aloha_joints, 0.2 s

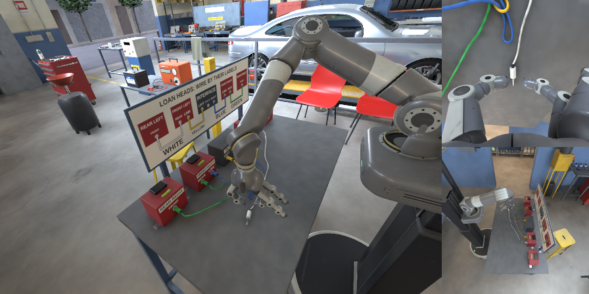R joints 18 61 57 113 -79 59 -130, 473 233 59, -9 3 -100, -98 -16 8, 24, tips 0 -25 158, 30 125 157, 0 23 160, -30 125 157. Torso joints 866. Base. Camera 286 685 679, 44 -69 -58, -87 -49 -8
[0.322, 1.064, 0.999, 1.977, -1.386, 1.028, -2.271, 0.16, 0.000, -0.025, 0.158, 0.030, 0.125, 0.157, 0.000, 0.023, 0.160, -0.030, 0.125, 0.157, 0.866, 0.000, 0.000, 0.000]

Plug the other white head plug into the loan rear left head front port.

[0.322, 1.064, 0.999, 1.976, -1.385, 1.028, -2.269, 0.16, 0.000, -0.024, 0.158, 0.030, 0.124, 0.157, 0.000, 0.023, 0.160, -0.030, 0.125, 0.157, 0.866, 0.000, 0.000, 0.000]
